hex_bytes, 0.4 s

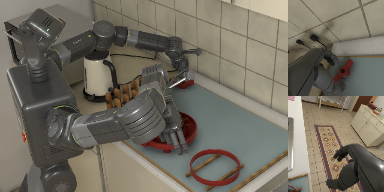R 56 910 1158, 28 96 0, 1 0 -100, 59, tips 15 10 125, 23 84 125, 6 83 126, -10 40 66, -22 39 59. L 105 1099 1897, 0 100 0, -25 0 -97, 56, tips 15 -11 125, 24 -82 126, 6 -82 125, -10 -41 66, -21 -39 59. Base. Camera 1186, -4 53 84, 100 7 0

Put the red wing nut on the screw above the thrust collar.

8008008008008008006408008008008008008008008008008008008008008008007FF7758D87F57FD7846A0800800800800800800800800800800800800800800800800800800
